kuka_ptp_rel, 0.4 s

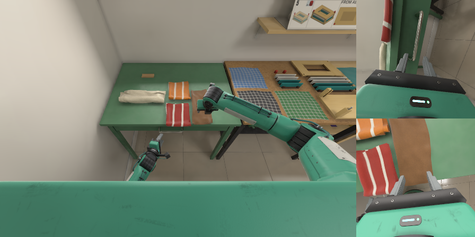R joints 49 34 -68 98 40 -81 59, 623 -157 868, 34 -1 -94, -1 -100 1, 60. L joints -13 8 -22 95 -25 -15 -54, 514 106 725, 88 -25 -40, -42 0 -91, 40. Torso joints 726. Base. Head 0 55. Camera 126 -1 1506, 57 0 -82, 0 -100 0

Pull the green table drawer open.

L: PTP_REL {A1 0.91, A2 -0.21, A3 -0.10, A4 -1.07, A5 0.10, A6 0.10, A7 0.07}
L: GRIP(36.4)
